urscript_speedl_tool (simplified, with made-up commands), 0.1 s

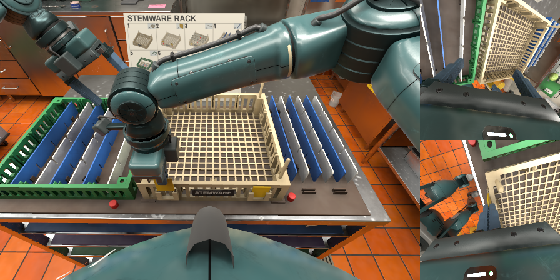R -101 379 233, 0 100 0, 1 0 100, 2. L -230 285 416, 50 86 0, 86 -50 0, 110. Base. Head 0 48. Camera 504, 0 74 67, 100 0 0

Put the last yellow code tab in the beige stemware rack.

right: speedl(in_tool([0.000, 0.009, 0.000, 0.00, 0.00, 0.00]), a=5)
right: rq_move(255)
left: speedl(in_tool([0.000, 0.000, 0.000, 0.00, 0.00, 0.00]), a=5)
left: rq_move(0)
set_base([0.000, 0.000, 0.00])
set_head([0.00, 0.00])
